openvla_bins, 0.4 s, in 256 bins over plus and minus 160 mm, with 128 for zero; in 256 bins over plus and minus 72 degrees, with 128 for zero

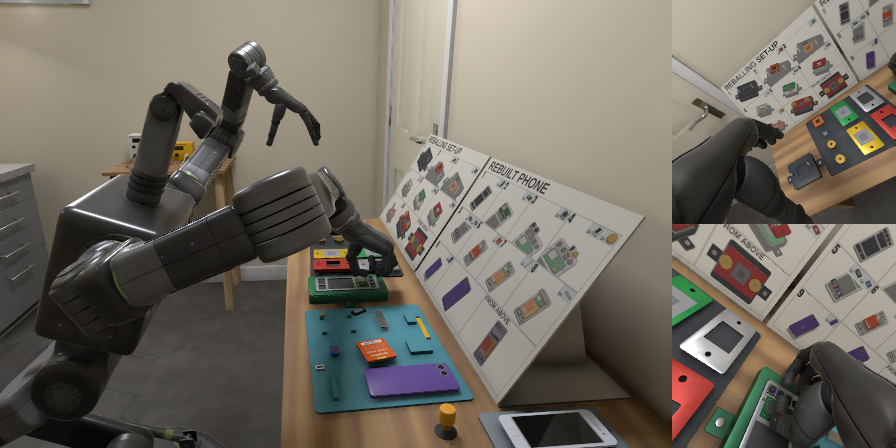R 75 114 904, 0 95 31, 100 -2 7, 5, tips 18 32 106, 18 61 108, 6 44 72, -10 41 62, -22 39 57. L -110 -212 1117, 0 95 31, -99 4 -12, 96, tips 15 12 123, 21 -106 124, 4 -106 125, -13 -107 122, -28 -104 102. Base. Camera 419, 0 -95 -31

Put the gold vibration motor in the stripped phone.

123 118 118 128 130 129 14 128 128 128 128 128 128 128 128 128 127 128 129 129 128 130 128 128 128 128 128 128 255 128 128 128 128 128 128 128 128 128 128 128 128 128 128 128 128 128 128
